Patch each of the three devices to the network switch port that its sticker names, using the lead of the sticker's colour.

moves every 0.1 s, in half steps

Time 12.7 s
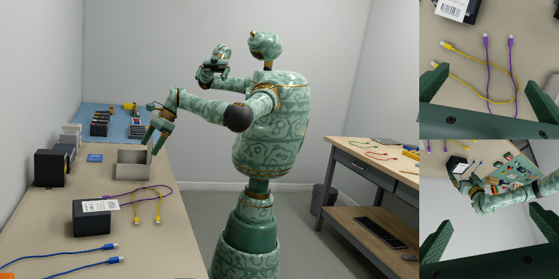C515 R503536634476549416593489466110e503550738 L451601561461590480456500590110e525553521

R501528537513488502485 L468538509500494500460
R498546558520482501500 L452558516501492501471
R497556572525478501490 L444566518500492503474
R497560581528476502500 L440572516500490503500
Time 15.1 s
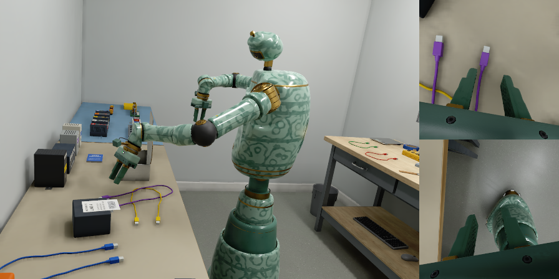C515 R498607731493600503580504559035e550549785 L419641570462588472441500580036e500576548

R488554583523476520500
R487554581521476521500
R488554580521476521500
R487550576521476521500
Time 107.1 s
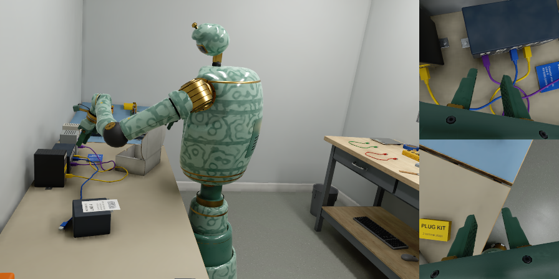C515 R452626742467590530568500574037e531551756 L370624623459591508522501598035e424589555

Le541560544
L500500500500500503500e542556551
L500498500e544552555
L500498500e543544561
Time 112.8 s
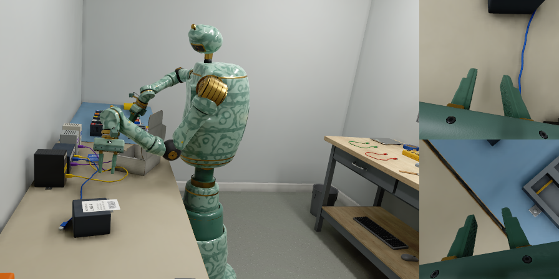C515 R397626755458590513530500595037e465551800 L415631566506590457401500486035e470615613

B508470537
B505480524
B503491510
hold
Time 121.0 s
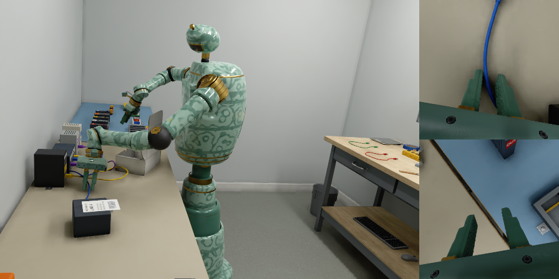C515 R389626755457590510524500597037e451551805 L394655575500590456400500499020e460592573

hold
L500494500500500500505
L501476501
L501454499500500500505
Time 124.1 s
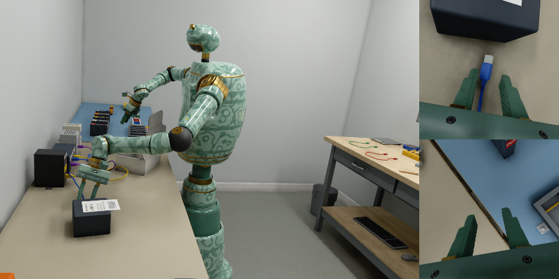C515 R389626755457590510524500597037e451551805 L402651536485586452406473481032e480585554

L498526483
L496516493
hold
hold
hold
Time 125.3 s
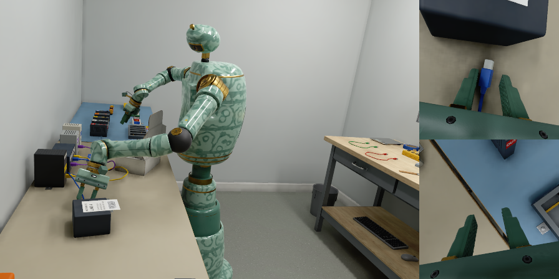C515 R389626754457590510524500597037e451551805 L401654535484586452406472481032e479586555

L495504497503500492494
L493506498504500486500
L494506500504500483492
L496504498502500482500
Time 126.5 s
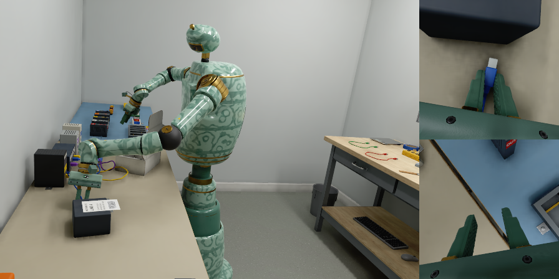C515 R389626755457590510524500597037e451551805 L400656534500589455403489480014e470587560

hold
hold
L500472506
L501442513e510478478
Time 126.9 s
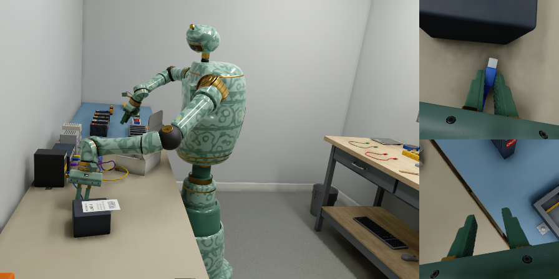C515 R389626754457590510524500597037e451551805 L400652535499589455403489480014e470586560

L500418524500504500500
L501412534500510497500
L497412551499518496500
L493420565500524494500
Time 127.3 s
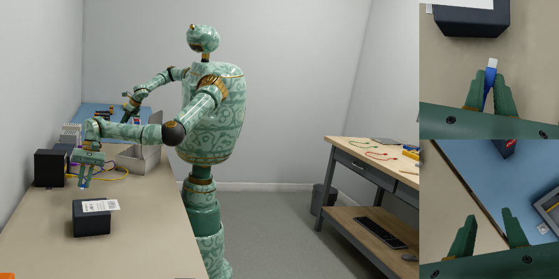C515 R389626754457590510524500597037e451551805 L399635543496589455401490489014e472581555

L490426573500530494500
L488430577500534494500
L490432579500536494500
L488432580500536494500
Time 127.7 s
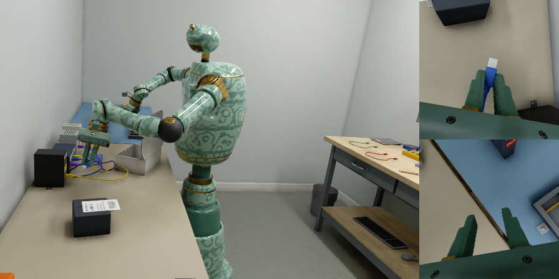C515 R389626754457590510524500597037e451551805 L397620559488590457401493513014e470578554

L488432580500536494500
L490434582500534494500
L490434582499534493500
L488434580500536494500e458446507
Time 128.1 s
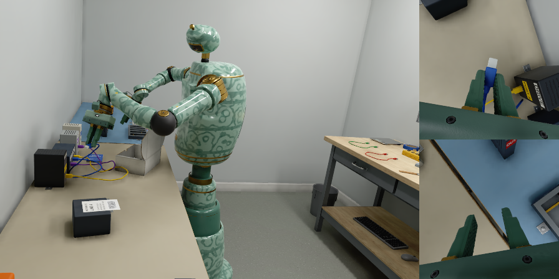C515 R389626754457590510524500597037e451551805 L395607576482590460407497537014e464572556

L490436576500534494500e463432503
L493442568500530494500e466436506
L496456552502522496500e474454510
L495472534500514497500e484466506
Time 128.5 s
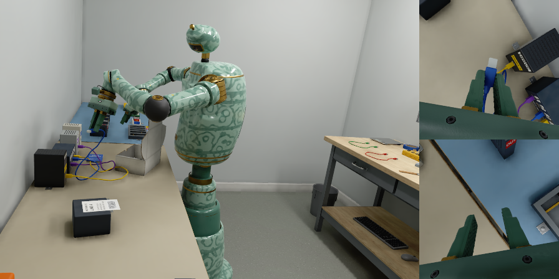C515 R389626755457590510524500597037e451551805 L393596588477591465416500554014e457560558

L496486517501508499500e491476502
L500496506e497490500
hold
hold
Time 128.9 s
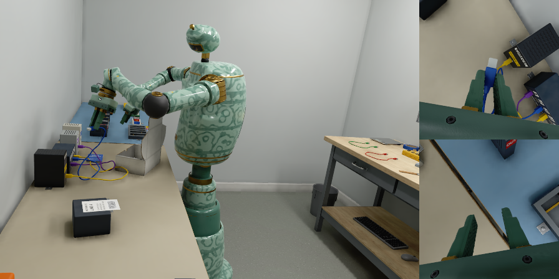C515 R389626754457590510524500597037e451551805 L393595589477591466417500556014e456557558

B500500497
B500499490
B500499478
B500498466
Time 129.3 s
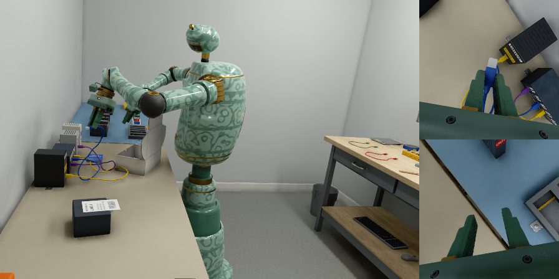C515 R393626760458590512528500596037e455551806 L389595594475591467419500559014e452557560

B501498454
L501498501 B501497445
B501497436
B500496429
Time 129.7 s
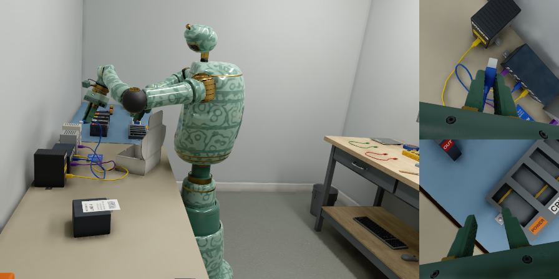C515 R405626776460590518541500591037e475551814 L378595613471591470429500570014e435557571

B501496424
B501495420
B501496419
B500496419
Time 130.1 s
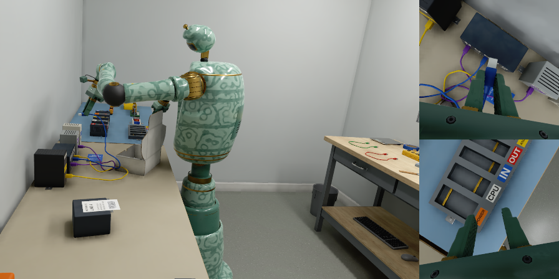C515 R429626799465590527561500579037e506551819 L366595646465591478446500584014e412557592

B500496421
B501495425
B501496431
B501497438
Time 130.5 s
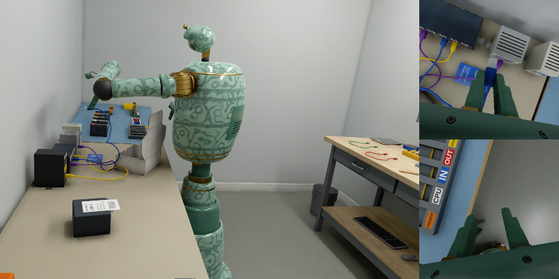C515 R457626814471590534577500564037e537551818 L363595679461591486466500594014e395557616

B500497447
B500498458
B500498469
B501499481
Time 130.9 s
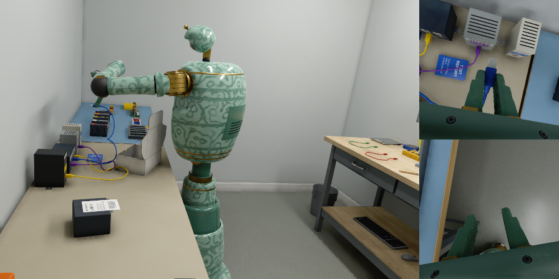C515 R475626820476590537584500554037e555551814 L364595698459591491478500598014e388557632

B501499492
hold
hold
hold
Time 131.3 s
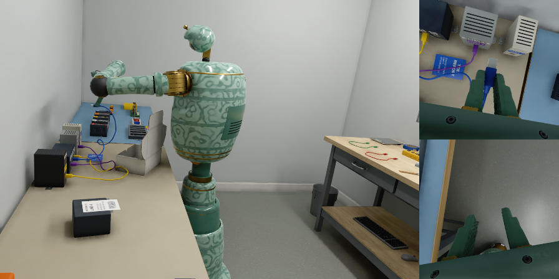C515 R477626821477590537585500553037e556551814 L364595701459591492480500598014e387557634

hold
hold
hold
hold
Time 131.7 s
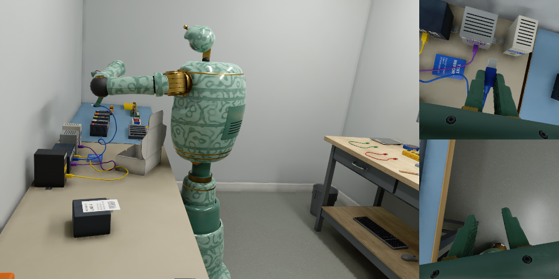C515 R477626821477590537585500553037e556551814 L364595701459591492480500598014e387557634

hold
hold
hold
hold
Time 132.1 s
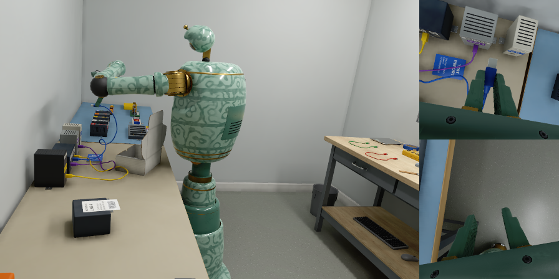C515 R477626821477590537585500553037e556551814 L364595701459591492480500598014e387557634

L500528508
L495558518
L491584526
L490596531
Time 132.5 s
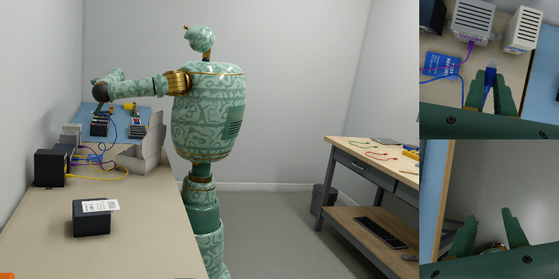C515 R477626821477590537585500553037e556551814 L363608705460591491479501598014e388564637

L491604532501502501500
L492606534
L492604534
L491600532
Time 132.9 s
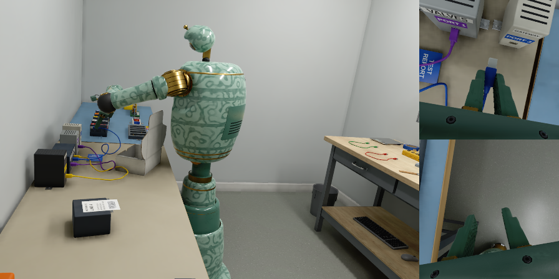C515 R477626821477590537585500553037e556551814 L361630711460591491480501598014e393577643

L493582528
L495562521
L498534510
hold
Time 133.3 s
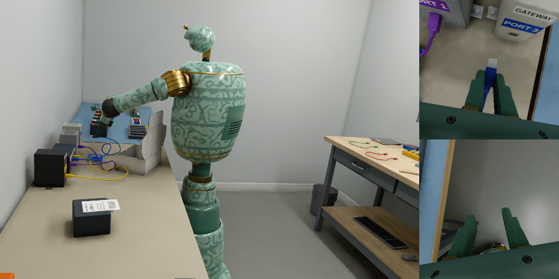C515 R477626821477590537585500553037e556551814 L361641715459591492480500598014e396583649

hold
hold
hold
hold
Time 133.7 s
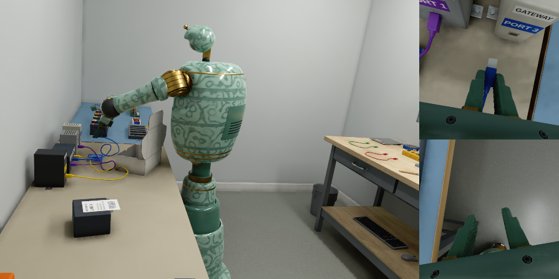C515 R477626821477590537585500553037e556551814 L361641715459591492481500598014e396583648

hold
L500498500500502500500
L500498497
L504498483
L507498472
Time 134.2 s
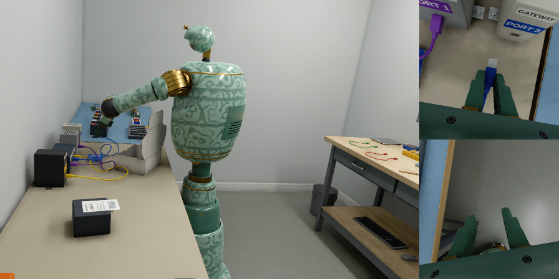C515 R477626821477590537585500553037e556551814 L361641713459591492481500598014e396583647

L505500479
L503500492
hold
hold
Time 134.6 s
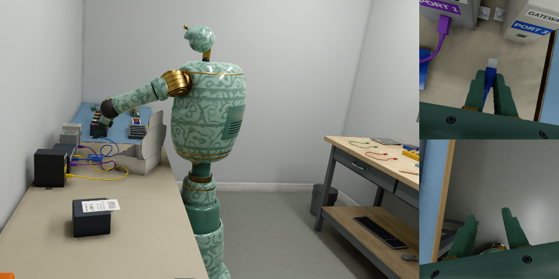C515 R477626821477590537585500553037e556551814 L361641711459591492481500598014e396583644

L497500503
L486506518
L472514535499500501500
L465518545
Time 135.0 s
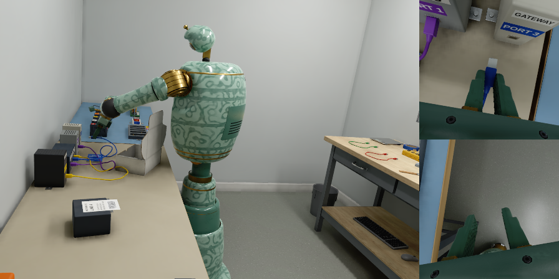C515 R477625821477590537585500553037e556551814 L359643714459591491481501598014e396583649

L462520542499500501500
L462522526
L463522509
L468514497
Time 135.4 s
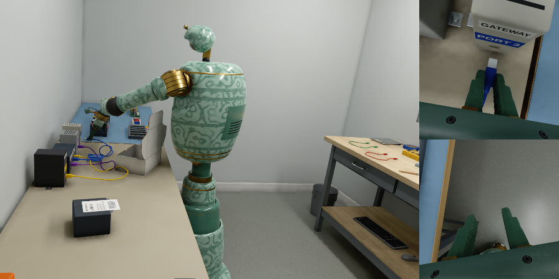C515 R477626821477590537585500553037e556551814 L351647720459591490481502598014e399583659

L475506496
L480500496
L483498496
L483498496
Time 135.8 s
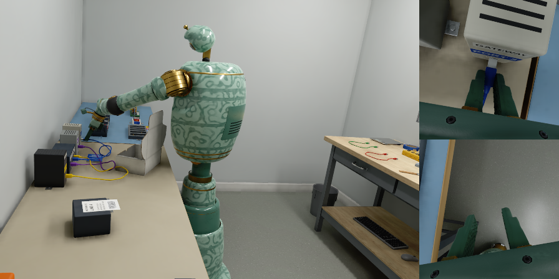C515 R477626821477590537585500553037e556551814 L347648720460591491481502598014e399582660

L482498495
L480498496
hold
hold
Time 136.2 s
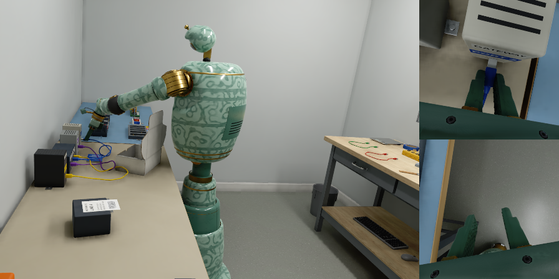C515 R478625821476590537585500553037e556551813 L347648720461592491481502598014e399582661

hold
L495498497
L506498498
hold
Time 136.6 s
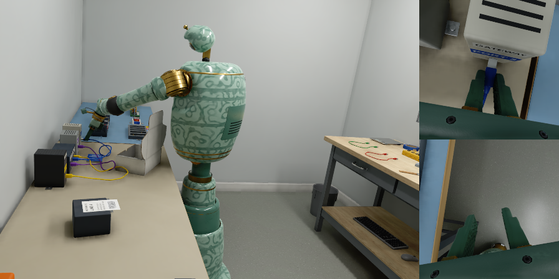C515 R477626821477590537585500553037e556551814 L347648719459591491481501598014e399582660

hold
L497498497
L490500498
L486500496
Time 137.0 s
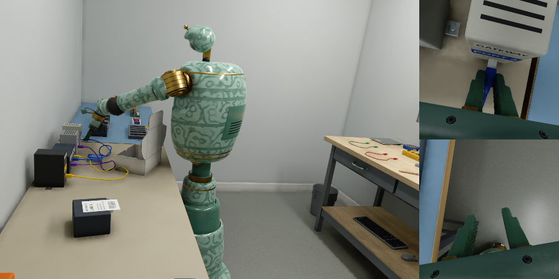C515 R477626821477590537585500553037e556551814 L347648719459591491481502598014e399582660

L482498495
L482498495
hold
hold
L499500499
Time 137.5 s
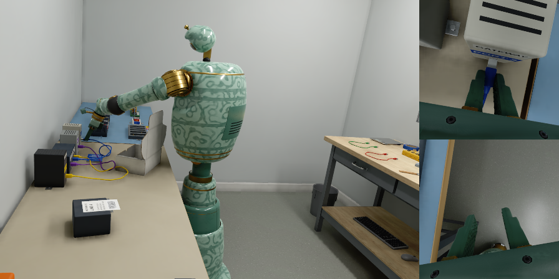C515 R478626821476590537585500553037e556551814 L347648719461591491481502598014e399582661

L517500501
L537496499
L551488492
L549478477e491502454
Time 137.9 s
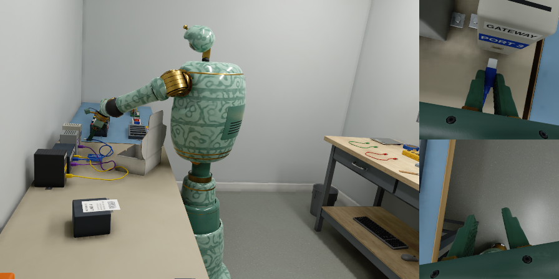C515 R477626821477590537585500553037e556551814 L352647719458590491481501598014e398584656

L543472464501500499500e488496444
L538472461e489496443
L535474464e493496453
L521484479
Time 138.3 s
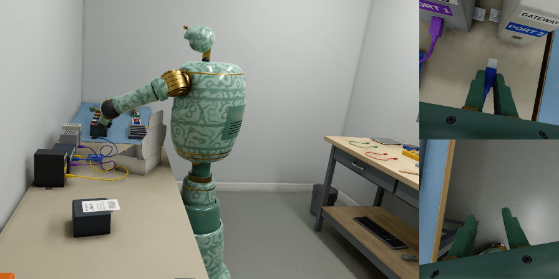C515 R477626821477590537585500553037e556551814 L360642712458591492482500598014e396583645

hold
hold
L500498500
L499500501
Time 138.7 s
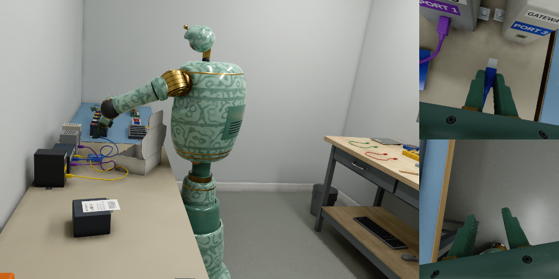C515 R477626821477590537585500553037e556551814 L361641711459591492481501598014e396583644

L488506516
L475514535
L465518545500498500500
L462522542
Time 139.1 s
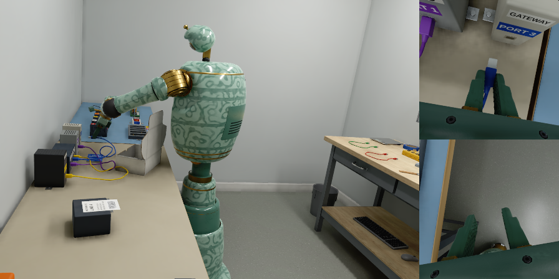C515 R477626821477590537585500553037e556551814 L358643716459591491481501598014e397583652

L462522526500500500500
L463520509
L467514499
L475506496
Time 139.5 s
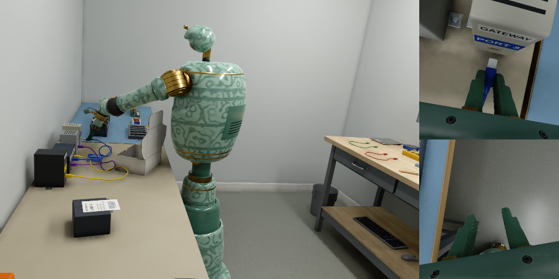C515 R477626821477590537585500553037e556551814 L349648720460591490481502598014e399583660

L479500495
L482498495
L485498498
L485498498
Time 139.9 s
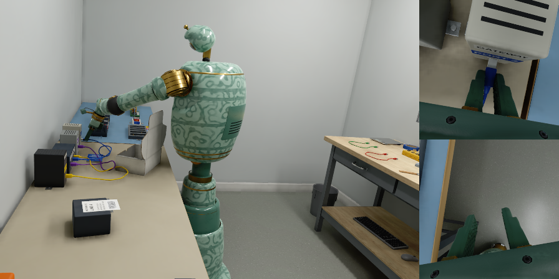C515 R477625821477590537585500553037e556551814 L346648719461591491481502598014e399582661

L482498498
hold
hold
L496498501
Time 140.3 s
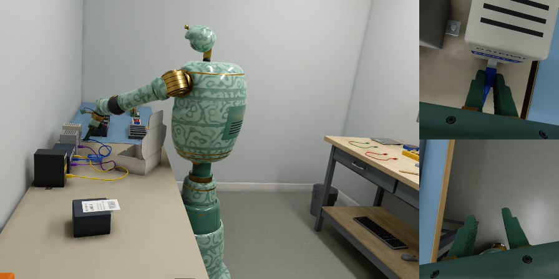C515 R478625821476590537585500553037e556551813 L346648719461592490481502598014e399582661

L507498502
L508498503
hold
L497498500
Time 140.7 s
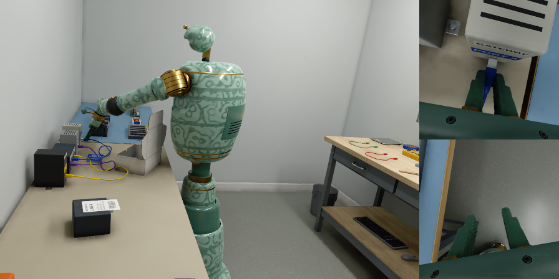C515 R477626821477590537585500553037e556551814 L347648720460591491481501598014e399582660

L489498497
L486498496
L482498495
hold
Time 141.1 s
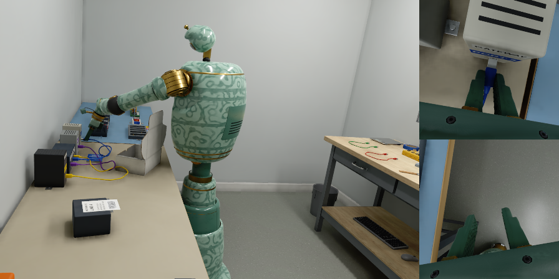C515 R477625821477590537585500553037e556551814 L347648720461592491481501598014e399582661

hold
hold
L500500497
L518500500
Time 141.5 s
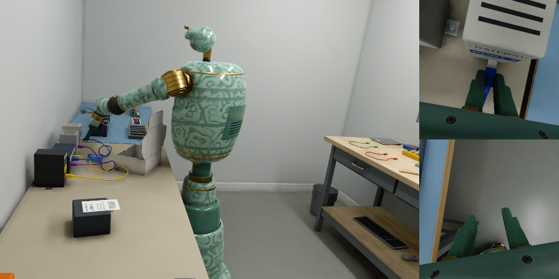C515 R477626821477590537585500553037e556551814 L347648720461592491481502598014e399582661

L538496498
L549488492e494506466
L548478476500500500500e489502451
L543472464500500500500e489500443
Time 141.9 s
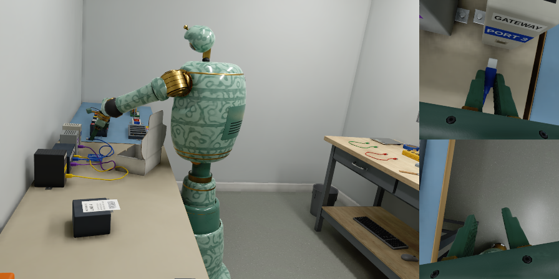C515 R477626821477590537585500553037e556551814 L355646718459591491481501598014e398584654

L539472460e492498443
L535474464500500500500
L521484479
hold
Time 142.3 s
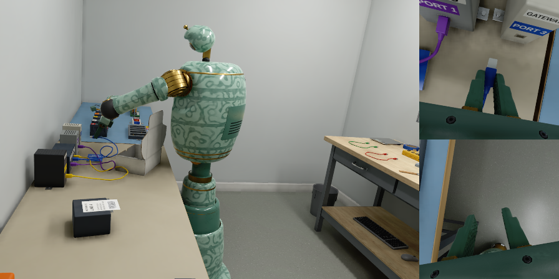C515 R477625821477590537585500553037e556551814 L361641711458591492481500598014e396583644

hold
hold
L486506518
L472514535
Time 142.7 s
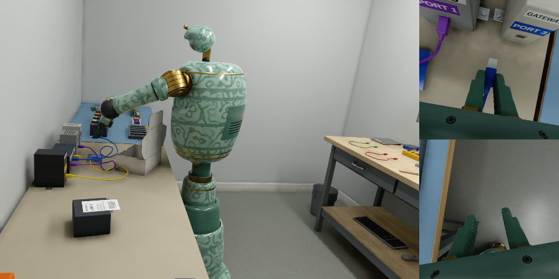C515 R477625821477590537585500553037e556551814 L360641712459591492481500598014e396583646

L463518546499500499500
L462520542
L460522525
L461522508
